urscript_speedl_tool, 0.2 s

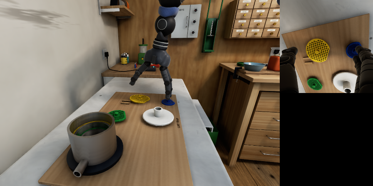R 45 217 604, -19 98 8, 89 21 -40, 152, tips 0 -92 177, 15 90 178, -15 90 178. Camera 287, -1 37 93, 100 1 0

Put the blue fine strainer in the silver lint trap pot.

speedl(in_tool([0.000, 0.008, 0.038, -0.02, 0.01, 0.00]), a=5)
rq_move(0)
set_thumb([0.000, 0.000, 0.000])
set_index([0.000, 0.000, 0.000])
set_middle([0.000, 0.000, 0.000])
